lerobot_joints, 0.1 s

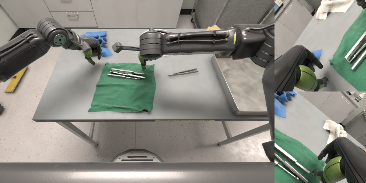R joints 90 23 -99 107 47 -81 93, 507 -28 887, 4 0 -100, 100 -5 4, 14, tips 15 26 125, 15 67 125, 6 43 74, -10 40 66, -22 40 59. L joints 65 50 -65 101 64 -62 18, 541 190 880, 0 0 -100, -87 50 0, 13, tips 15 -27 124, 15 -67 126, 6 -43 74, -10 -41 66, -22 -39 60. Torso joints 370. Base. Head 0 58. Camera 92 1 1324, 53 0 -85, 0 -100 0
{"right_j1.pos": 89.8, "right_j2.pos": 23.1, "right_j3.pos": -99.1, "right_j4.pos": 106.7, "right_j5.pos": 47.1, "right_j6.pos": -80.7, "right_j7.pos": 93.2, "right_grip.pos": 15, "right_thumb_x.pos": 14.7, "right_thumb_y.pos": 26.0, "right_thumb_z.pos": 124.6, "right_index_x.pos": 15.3, "right_index_y.pos": 67.2, "right_index_z.pos": 125.2, "right_middle_x.pos": 5.9, "right_middle_y.pos": 43.5, "right_middle_z.pos": 73.9, "right_ring_x.pos": -9.7, "right_ring_y.pos": 40.2, "right_ring_z.pos": 66.2, "right_little_x.pos": -21.7, "right_little_y.pos": 39.6, "right_little_z.pos": 59.0, "left_j1.pos": 64.8, "left_j2.pos": 50.3, "left_j3.pos": -65.4, "left_j4.pos": 100.9, "left_j5.pos": 64.0, "left_j6.pos": -61.7, "left_j7.pos": 18.5, "left_grip.pos": 14, "left_thumb_x.pos": 14.9, "left_thumb_y.pos": -27.1, "left_thumb_z.pos": 124.4, "left_index_x.pos": 15.3, "left_index_y.pos": -66.7, "left_index_z.pos": 125.7, "left_middle_x.pos": 6.1, "left_middle_y.pos": -43.4, "left_middle_z.pos": 73.9, "left_ring_x.pos": -10.3, "left_ring_y.pos": -40.6, "left_ring_z.pos": 66.3, "left_little_x.pos": -21.5, "left_little_y.pos": -39.1, "left_little_z.pos": 59.7, "t1.pos": 370.3, "forward.pos": 0.0, "left.pos": 0.0, "turn_left.pos": 0.0, "pan.pos": -0.1, "tilt.pos": 58.0}

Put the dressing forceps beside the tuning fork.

{"right_j1.pos": 89.9, "right_j2.pos": 31.7, "right_j3.pos": -98.8, "right_j4.pos": 110.1, "right_j5.pos": 48.8, "right_j6.pos": -75.8, "right_j7.pos": 85.7, "right_grip.pos": 15, "right_thumb_x.pos": 14.9, "right_thumb_y.pos": 26.0, "right_thumb_z.pos": 124.6, "right_index_x.pos": 15.1, "right_index_y.pos": 67.5, "right_index_z.pos": 125.2, "right_middle_x.pos": 5.8, "right_middle_y.pos": 43.5, "right_middle_z.pos": 73.8, "right_ring_x.pos": -9.7, "right_ring_y.pos": 40.0, "right_ring_z.pos": 65.9, "right_little_x.pos": -21.4, "right_little_y.pos": 39.7, "right_little_z.pos": 58.2, "left_j1.pos": 64.8, "left_j2.pos": 50.3, "left_j3.pos": -65.4, "left_j4.pos": 100.8, "left_j5.pos": 64.0, "left_j6.pos": -61.7, "left_j7.pos": 18.4, "left_grip.pos": 14, "left_thumb_x.pos": 15.0, "left_thumb_y.pos": -26.9, "left_thumb_z.pos": 124.4, "left_index_x.pos": 14.8, "left_index_y.pos": -66.5, "left_index_z.pos": 125.7, "left_middle_x.pos": 6.0, "left_middle_y.pos": -43.5, "left_middle_z.pos": 73.9, "left_ring_x.pos": -10.4, "left_ring_y.pos": -40.8, "left_ring_z.pos": 65.8, "left_little_x.pos": -21.0, "left_little_y.pos": -39.0, "left_little_z.pos": 59.6, "t1.pos": 370.5, "forward.pos": 0.0, "left.pos": 0.0, "turn_left.pos": 0.0, "pan.pos": -0.1, "tilt.pos": 58.0}
